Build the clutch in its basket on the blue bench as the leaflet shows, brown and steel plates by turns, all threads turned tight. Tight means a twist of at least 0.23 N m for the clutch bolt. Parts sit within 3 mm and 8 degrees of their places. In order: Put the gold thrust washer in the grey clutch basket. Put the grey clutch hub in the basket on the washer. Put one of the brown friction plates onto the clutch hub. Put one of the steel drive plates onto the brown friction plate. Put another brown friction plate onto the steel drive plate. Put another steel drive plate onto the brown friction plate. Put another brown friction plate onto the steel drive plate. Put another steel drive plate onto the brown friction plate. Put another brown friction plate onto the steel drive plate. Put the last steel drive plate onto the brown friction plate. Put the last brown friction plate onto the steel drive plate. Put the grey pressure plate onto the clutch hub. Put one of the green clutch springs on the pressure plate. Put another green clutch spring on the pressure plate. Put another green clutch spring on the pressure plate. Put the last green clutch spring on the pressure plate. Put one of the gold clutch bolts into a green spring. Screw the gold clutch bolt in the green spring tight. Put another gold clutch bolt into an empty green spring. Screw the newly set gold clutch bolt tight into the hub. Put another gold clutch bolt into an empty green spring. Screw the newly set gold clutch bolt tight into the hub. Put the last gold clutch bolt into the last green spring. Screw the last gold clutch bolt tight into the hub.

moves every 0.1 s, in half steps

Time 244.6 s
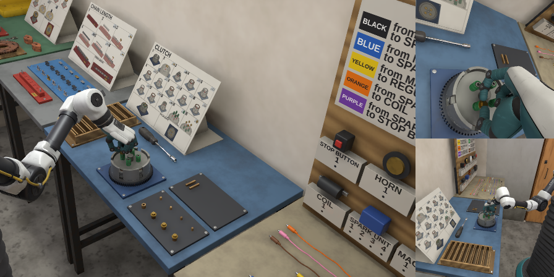C534 R444725549493600499599508515002t516533606i526556607m507545564r490543556l478541551e390700477

R501496503500380500500t501498500i499505500m500499504r500499502l500499501
R500496504501380498500t501500500i494504500m500500506r500498506l501498505
R498496503501380498500t501500500i493503501m500500506r500500504l500499504
R498496503502378501500t501500500i495501500m500500506r500499503l500499503
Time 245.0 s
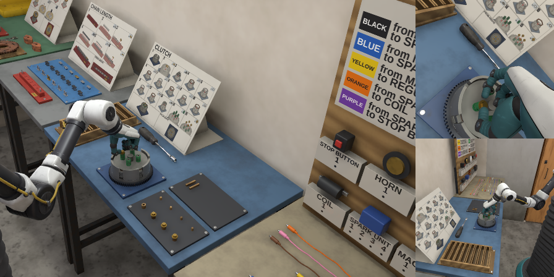C534 R445725550497600493552507585006t517532606i522561608m507544570r490541561l478540555e401704466

R496496502501378503500i496500500r500500502l500500502
R496494502501378503500i498500500
R494494501502378501500i498500500r500500502l501500502
R496496500502380501500t500505500i500495500m499500501r500499503l501499503
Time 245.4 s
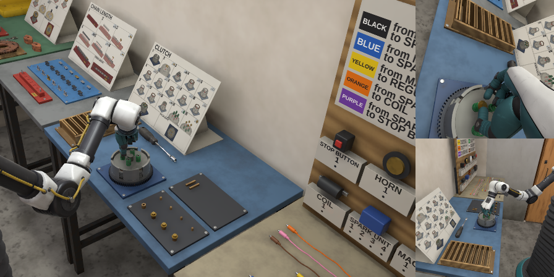C534 R444725551503600493466508594006t517532606i518562608m507544574r490541563l478540557e417698466

R496496500499384502500
R496494500499390502500t500502500i500495500
R496494500499402502500t500500499i500498498
R496496500499432502500t500504497i501494496m500500498r500500498l500501498
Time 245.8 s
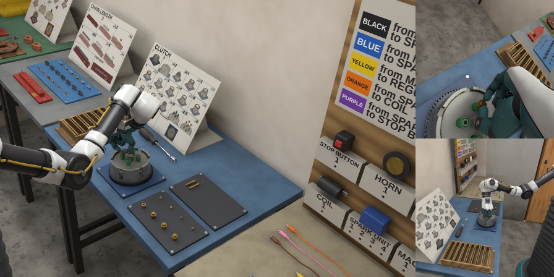C534 R444725551507600497410508542003t518534607i518559609m506544574r490540566l479539560e421685480

R497496498499478502500t501508495i502491494m500500497r500500497l501500497
R498496496500528500500t501506497i501495497m500500497r500500497l501500497
R500496496500574500500t501507497i501494498m500500497r500500497l501500497
R500496496500602500500t500505498i500497499m500500497r500500497
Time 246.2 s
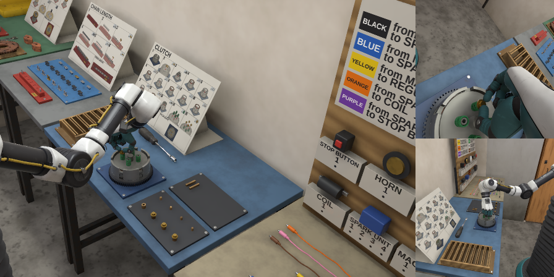C534 R444725551506600496415508553000t518535606i519556607m506544570r490540562l479539556e421687477

R499496497500614500500t501506497i501495498m500500497r500500497l501500498
R499496497500618500500t501507496i501494497m500500497r500500497l500500498
R497498498500618500500t502508496i501493497m500500497l500500498
R497498498501618498500t502509495i501492496m500500497r500501498l500501498
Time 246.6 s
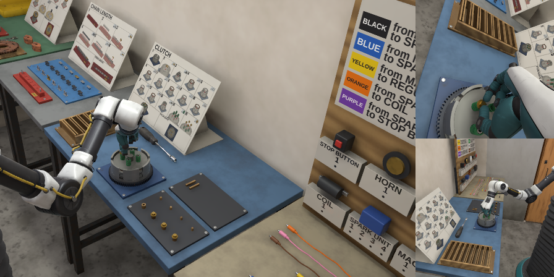C534 R445725550501600492482508598000t516535606i519556607m506544566r490540559l479539554e415699465

R498498496501618498500t503510494i502491495m500500497r500501498
R498498496501616498500m500501498l500501499
R495498497501618498500m500501498r500501499l500501499
R495498497500618500500
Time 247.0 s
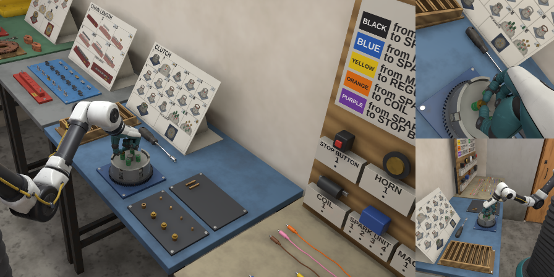C534 R445725549495600495562507578000t517535606i519556607m506545563r490541557l479540552e399704467

R494498498498618499500
R494496498498618499500r499501499l500501499
R491496499498616499500
R493496500499608497500
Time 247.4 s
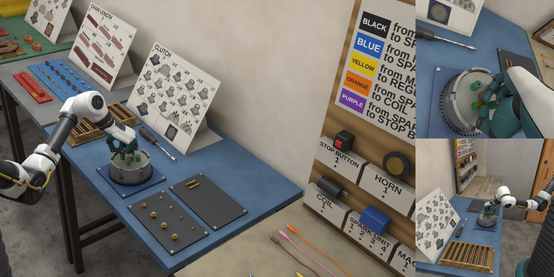C534 R444725549492600500600508506001t517535606i519556607m506545563r490542556l478542551e390699479

R493496500499588497500
R494496501498560499500t502507497i501495497r500501500
R494496501500530500500t500501500i500499500r500501500
R497496501500510500500t500498500i500502500r500499500
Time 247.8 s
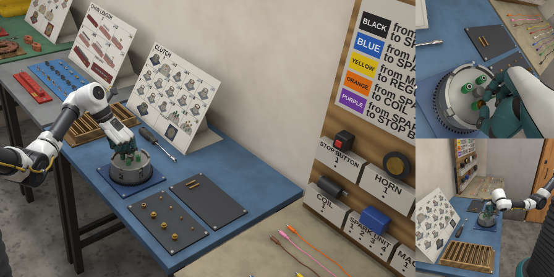C534 R444725549494600503592507461001t516535606i520556607m506545563r490543556l478542551e390693486

Rt500496500i499504500r500499500
R497496501
Rt500499500i499503500m500499503r500499502l500499502
Rt501500500m500499506r500499506l500499503
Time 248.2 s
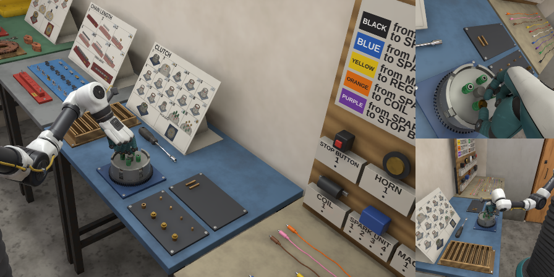C534 R444725549494600503592507461006t516532606i519560607m506544563r490541557l478541551e391693487

Rm500500506l501498506
Rm500500506l500499504
Rm500500506r500500502l500500503
Rm500500502r500500502l500500502
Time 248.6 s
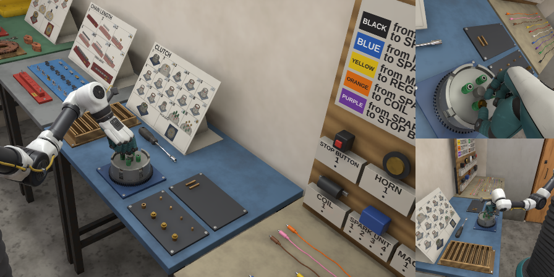C534 R444725549494600503592507461006t517532606i518561607m506544572r490541562l478540557e391693487

R498496499500488500500m500500502r500500502
R498498499500454500500m500500502r500500502
R499498497500422500500m500500502r500500502l501500501
R501498498500400500500
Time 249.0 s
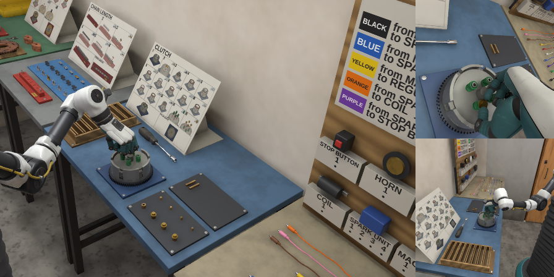C534 R444725549493600500599507490006t517532606i518561607m506544574r490540565l478540558e390697481

R502496501500390500500i499501500r500500501
R501496503500384500500l500499501
R499496502502382501500
R498496503502384501500
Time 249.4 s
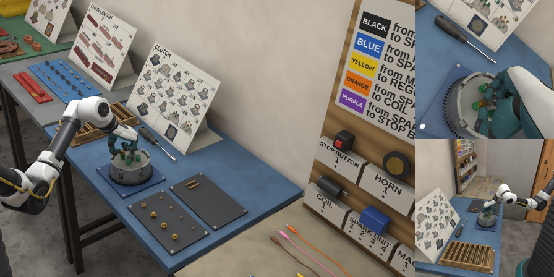C534 R445725549495600494575508566006t517532606i518562607m506544574r490540566l479539559e396704470

R496496502502382501500
R496496502502382501500
R496496502502384501500t500505500i500496500
R496496502502384501500
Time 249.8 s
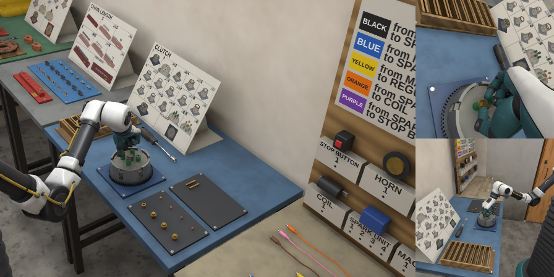C534 R445725550501600492500508600005t517533606i518562607m506544574r490540566l478539560e412701464

R494496501501388503500i500495500
R494496501501400503500t500498500i501495500
R496496502501428503500t500497500i501495500
R497496501499476502500i501495500
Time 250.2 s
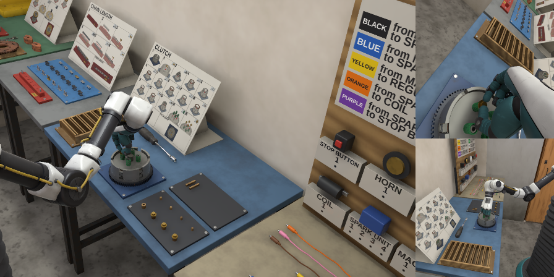C534 R444725551505600495436507576002t517533606i519556608m506544574r490540566l478539560e420693471

R498496499499524502500i499500500
R499498494500570500500t500504498i500498498m500500499r500500499l500501499
R502496494500598500500t501508497i501494496m500500497r500500497l501501498
R500496496500610500500l501500497
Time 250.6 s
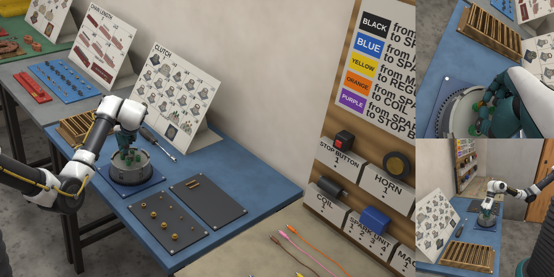C534 R445725550502600493471507595001t517534606i519556608m506544573r490540565l479539559e417698465

R499498497500612500500t501508496i502491495m500500497r500500497l501500497
R498498496501614498500t501508496m500500497r500500497
R496498495499614497500t501509495i502490494m500500497r500500497l500500498
R496498495498612499500t501510495i501489493m500500497r500500497l500500498
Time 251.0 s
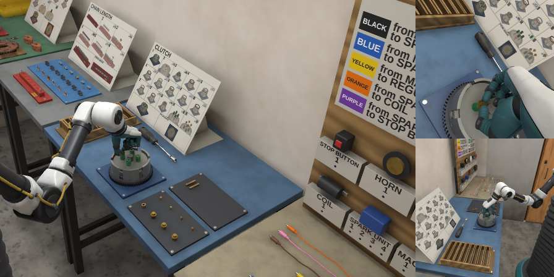C534 R445725550496600494550507587000t517534606i520556608m506544569r490540561l479539555e402704465

R496498495498612499500
R493498496498614499500t502511495i499488493m500500497r500501498l501501498
R492498497498612499500
R495498497498612499500t504511495m500500497r500501498l500501498
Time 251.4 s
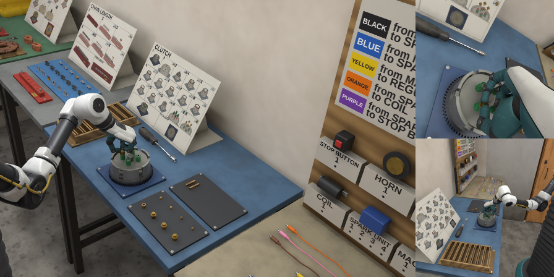C534 R444725550493600499597507524000t516536606i520554608m506544566r490541558l479540553e390701476

R496498491498604499500
R496496488498584499500t501509496i502492497m500501498r499501498
Rt500508496i501493497m500501499r499501499
R495496490497482501500t500503498i500500499m500500502r500499502l500500502
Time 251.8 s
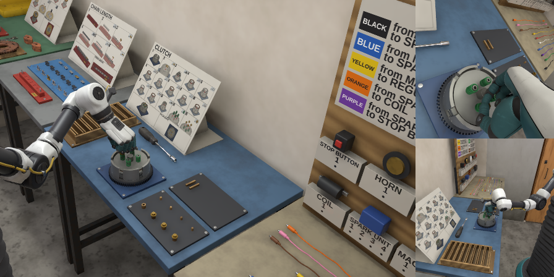C534 R445725550494600503594507468000t519539605i520549606m506545563r490542557l479541552e390694485

R495498492497428501500t499497501i499509501m500499504r500499507l500499503
R498500492498396499500t499493503i498512502m500499509r500499506l500498506
R500498493500382500500i498513503l500500504
R500498496500378500500t500496500i498510502r500500502l500500503
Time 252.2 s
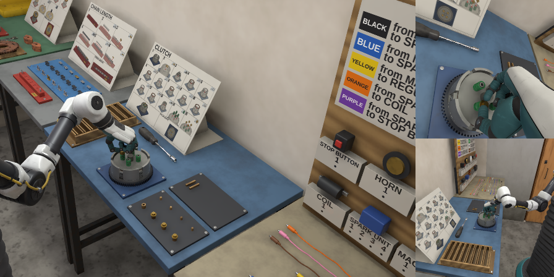C534 R444725549493600497595508531004t518533608i518560608m506543571r490540563l478539557e391702474

R501496503500378500500i499503500m500500502r500500502
R498498506500376500500i500499500m500500502r500500502l501500501
R497496508502376501500r500500502l501500501
R495496504502376501500
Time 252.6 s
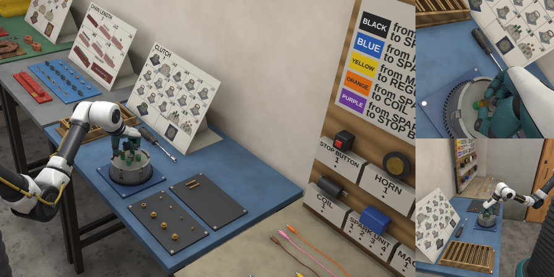C534 R445725550497600492537508593006t518532606i518563608m506543574r490540565l479540559e404704465

R494494501502376501500
R494494501502376501500l500500501
R496494502502376501500t500504500i501495500
R494494501502378501500
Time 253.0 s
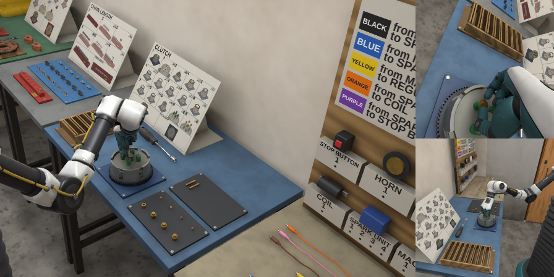C534 R445726550505600492452509587005t518533606i518561608m506543574r490540566l479539560e419695468

R494494501501384503500t500504500i501494500
R494494501501398503500t500499499i500498498
R494494498501424503500t500502498i501496497m500500498r500500498l500500499
R497494498502468501500i500496497m500500497r500500497l500500498
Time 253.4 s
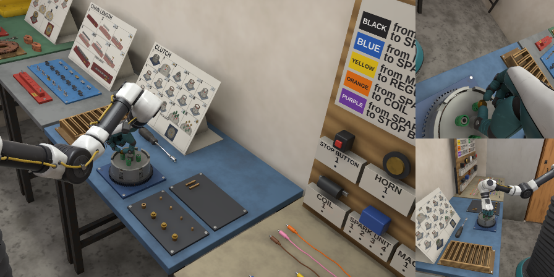C534 R444725551507600497406507534003t518533606i519559608m506543574r490540566l479539560e421683483

R499496497500518500500t499504498i500496498m500500497l500500497
R499498497500566500500m500500497r500501498
R499498497500596500500t500503499i500497499r500501498l501500498
R499498497500610500500t501504499i501496499m500500498
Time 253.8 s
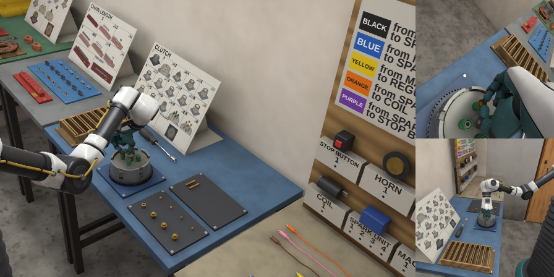C534 R445725551506600495425508566000t517535605i519556607m506544570r490541562l478540557e421690474

R499498497500616500500r500500498l500501498
R498498499501620498500t501505498i501494498m500500498
R498498496501618498500t501506497i501494497r500501498l500501498
R498498496501616498500t501507497i501493497m500501498r500501498
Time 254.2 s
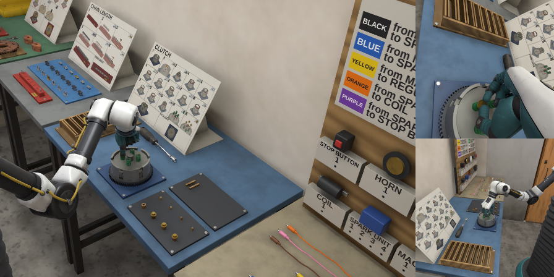C534 R445725550500600492499508600000t517535606i519556607m507544568r490541560l478541554e412701464

R498498496501618498500t501508496i501492496m500501498
R496498495501618498500r500500498l500500499
R496498495501618498500t502510495i502491495m500500498
R495498497498618499500
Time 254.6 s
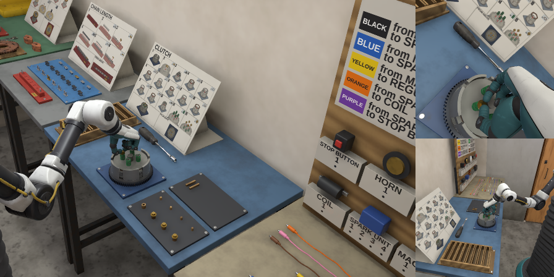C534 R445725549494600496574507567000t517535606i519556608m507545566r490542558l478541553e396704469

R495498497498618499500t502511495i502490494m500500498r500501499l500501499
R494498498498616499500
R492498497498612499500
R494498498498592499500r499501499l500500499
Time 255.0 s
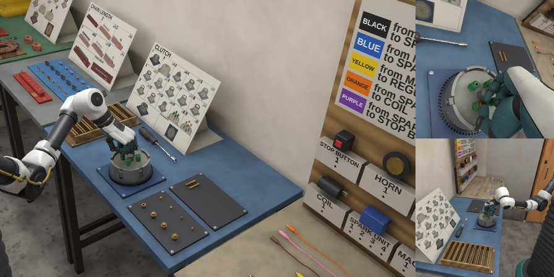C534 R444725549492600501599508490000t517536606i519556608m507545564r490543557l478542552e390697481

R494498498499566497500t501508496i501492496r500500499
R496498500498534499500t500502499i500498499
Rt500499500i500501500r500500501l500500501
R497498498500502500500t500496500i499504500r500500501
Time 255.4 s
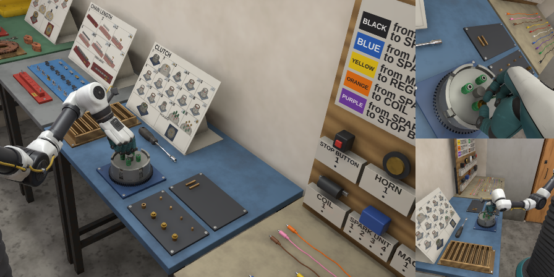C534 R444725549494600502592507461000t517536606i519556608m507544564r490543557l478542551e391693487

Rt500495501
Rt500497500i499504500m500500501r500499501
Rm500499503r500500502l501499502
Rm500500506r500500503l501499503
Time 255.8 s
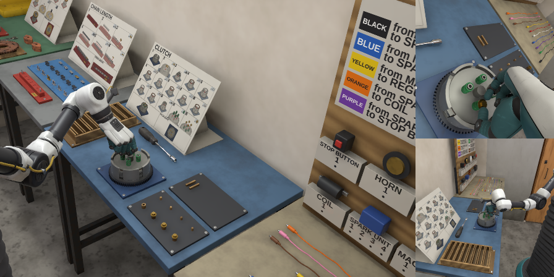C534 R444725549494600503592507460006t517532606i518561608m507544565r490542558l478541553e390693486

Rm500500506r500500504l501498505
Rm500500506
Rm500499504r500498504l501499503
R498496499500492500500m500500503r500498504l500500502
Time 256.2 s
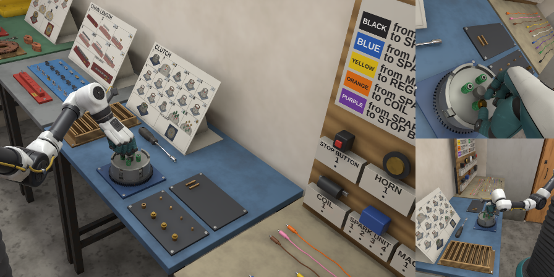C534 R444725549494600503592507461006t517532606i518562608m507543572r490542563l479539558e390693486

R499494502500460500500
R500496500500426500500l500500501
R500496500500400500500
R500496500500386500500
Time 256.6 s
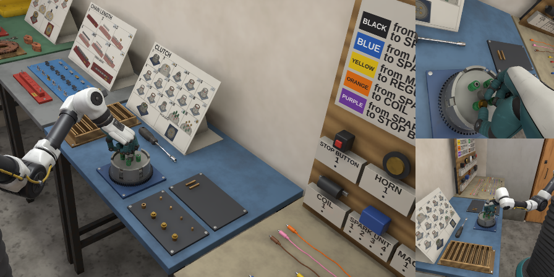C534 R444725549493600499600507507006t517532606i518562608m507544574r490540566l478539559e390699479

R502496501500382500500
R501496503502380501500
R498496503502380501500
R498496503502380501500
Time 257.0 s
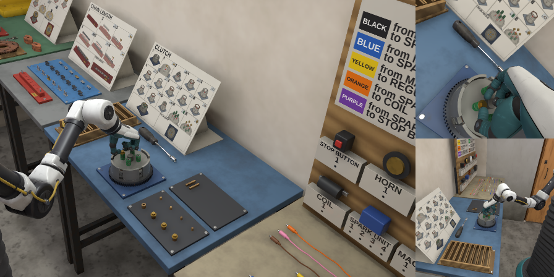C534 R445725550496600493559508580006t517532606i518562608m507544574r490540566l479539559e399704467

R496496502502380501500
R496496502502380501500
R494496501502380501500
R494496501501380503500t501505500i501495500
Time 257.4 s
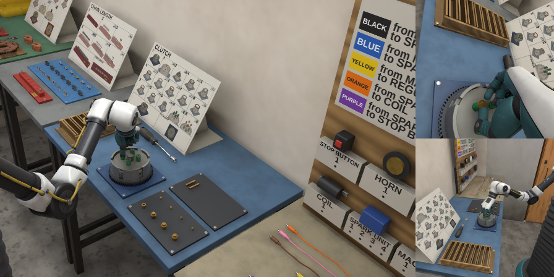C534 R445725550503600493477508597006t517532606i518562608m507544574r490540566l479539559e416699465

R496496500501382503500
R496494500501388503500t500504500i500495500
R496494500499398502500t499500499i500498498
R494496498499416502500t500504497i501493495m500500498r500500498l500500498
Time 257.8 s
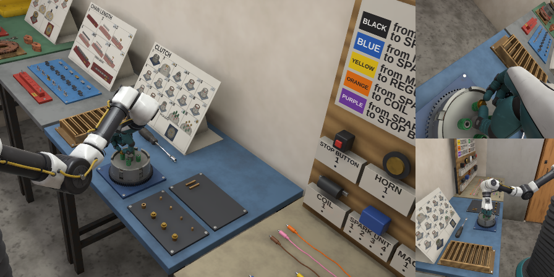C534 R444725551507600496414507550002t518534606i518559609m507544574r490540566l479539559e421687478

R495496497499460502500t501507496i502490494m500500497r500500497l501500497
R497494498500508500500t501509496i501491496m500500497r500500497
R499496497500558500500i501493497m500500497r500500497l501501497
R500496496500592500500t500505498i500496499m500500497r500500497
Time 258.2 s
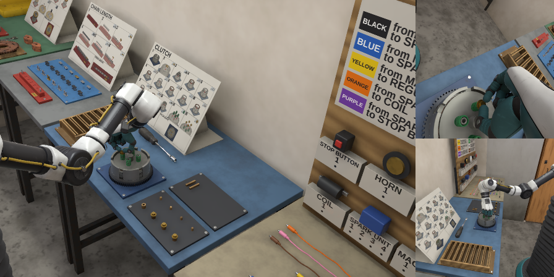C534 R444725551506600496413507549000t518535606i519556607m507544570r490540562l479540556e421686478

R500498496500610500500i501496498m500500497r500500497l500500498
R499498497500614500500t501506497m500500497r500500497l500500498
R499498497500616500500t501507496i501494497m500500497l500500498
R499498497500616500500t501508495i501493496m500500497r500501497l500501498
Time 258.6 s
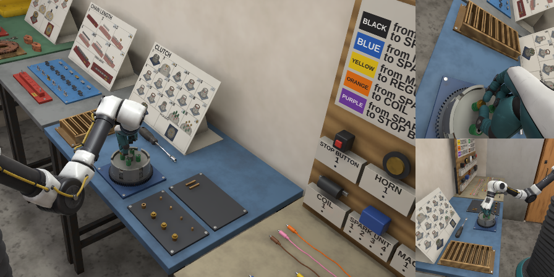C534 R445725550501600493476508597000t517535606i519556607m507544566r490540559l479540553e417698465

R498498496501616498500t502509495i502492495m500500497l500501498
R498498496501616498500t502510494i502491495m500501498
R495498497498616499500r499501499l500501499
R495498497498618499500
